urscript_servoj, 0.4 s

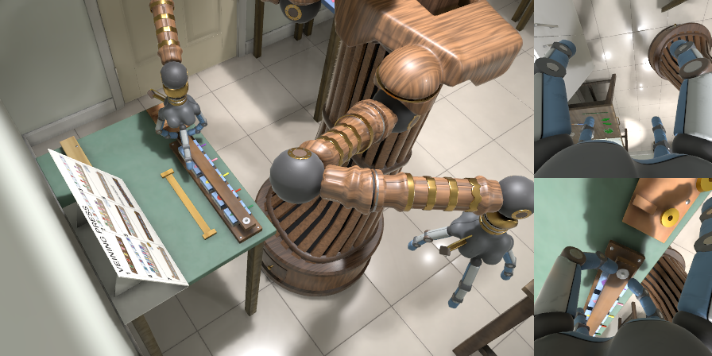R joints 53 103 -115 129 84 -63 -91, 515 -225 65, 0 0 -100, -97 24 0, 32, tips 0 -26 163, 142 0 161, 0 25 163, -144 0 160. L joints 14 107 73 132 -114 -91 -17, 148 626 345, 0 0 -100, 68 -74 0, 195, tips 0 110 179, 110 0 179, 0 -110 179, -110 0 179. Torso joints 285. Camera 831 803 1383, -31 -47 -83, -88 48 6
servoj([0.9166, 1.7910, -2.0086, 2.2516, 1.4681, -1.0922, -1.5889]) # right
rq_move(214) # right
set_thumb([0.000, -0.026, 0.163]) # right
set_index([0.142, 0.000, 0.161]) # right
set_middle([0.000, 0.025, 0.163]) # right
set_ring([-0.144, 0.000, 0.160]) # right
servoj([0.2523, 1.8714, 1.2665, 2.3120, -1.9927, -1.5845, -0.2974]) # left
rq_move(0) # left
set_thumb([0.000, 0.110, 0.179]) # left
set_index([0.110, 0.000, 0.179]) # left
set_middle([0.000, -0.110, 0.179]) # left
set_ring([-0.110, 0.000, 0.179]) # left
set_torso([0.285])

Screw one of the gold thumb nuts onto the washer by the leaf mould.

servoj([0.9226, 1.8212, -1.9864, 2.2609, 1.5048, -1.0917, -1.5981]) # right
rq_move(212) # right
set_index([0.146, 0.000, 0.158]) # right
set_middle([0.000, 0.026, 0.163]) # right
set_ring([-0.146, 0.000, 0.157]) # right
